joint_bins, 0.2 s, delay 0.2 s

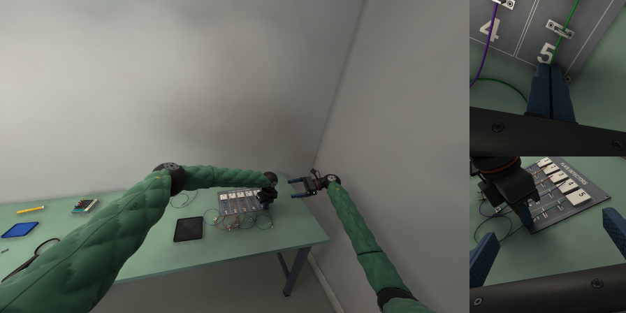R joints 15 34 7 86 -80 87 -73, 773 -454 127, 28 90 -34, 96 -30 0, 110. L joints 80 -7 -110 66 -92 69 89, 757 -302 17, 0 1 -100, 24 -97 -1, 0. Torso joints 826. Base. Camera 154 -23 758, 84 -14 -52, -16 -99 0

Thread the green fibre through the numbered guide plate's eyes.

128 128 128 128 128 128 128 255 128 128 128 128 128 128 128 27 128 128 128 128
